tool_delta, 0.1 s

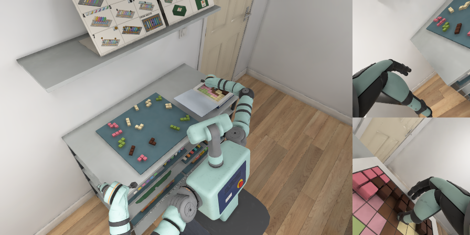R 354 1094 1321, 19 96 19, 65 -27 71, 43, tips 13 11 105, 18 66 105, 3 66 105. L -253 938 392, 0 100 0, 79 0 -61, 81, tips 13 10 103, 18 -89 104, 3 -90 105. Base. Camera 1134, 2 74 67, 100 -3 0

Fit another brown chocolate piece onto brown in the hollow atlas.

R500500498500500500501t500500500i500500500m500501500 L500500500500500500500 B500500500
